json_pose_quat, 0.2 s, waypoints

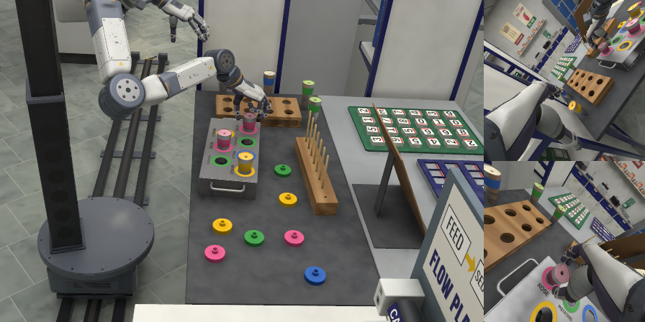R 483 -328 116, 3 0 -100, 100 -9 3, 55, tips 15 12 124, 24 82 125, 6 82 125, -10 40 66, -22 39 59. L 370 25 229, 28 -1 -96, -78 58 -23, 96, tips 15 12 123, 21 -106 124, 4 -106 125, -13 -107 122, -28 -104 102. Base. Camera -42 -1690 953, 29 77 -57, 95 -30 7
{"right": {"position": [0.483, -0.328, 0.116], "rotation": [0.010, 0.738, 0.675, 0.011], "gripper": 0.055, "thumb": [0.015, 0.012, 0.124], "index": [0.024, 0.082, 0.125], "middle": [0.006, 0.082, 0.125], "ring": [-0.010, 0.040, 0.066], "little": [-0.022, 0.039, 0.059]}, "left": {"position": [0.370, 0.025, 0.229], "rotation": [0.122, -0.452, 0.881, -0.068], "gripper": 0.096, "thumb": [0.015, 0.012, 0.123], "index": [0.021, -0.106, 0.124], "middle": [0.004, -0.106, 0.125], "ring": [-0.013, -0.107, 0.122], "little": [-0.028, -0.104, 0.102]}, "base": [0.000, 0.000, 0.000]}

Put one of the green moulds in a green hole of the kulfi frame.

{"right": {"position": [0.488, -0.327, 0.151], "rotation": [0.010, 0.738, 0.675, 0.010], "thumb": [0.015, 0.011, 0.124], "middle": [0.006, 0.083, 0.125], "little": [-0.021, 0.039, 0.060]}}
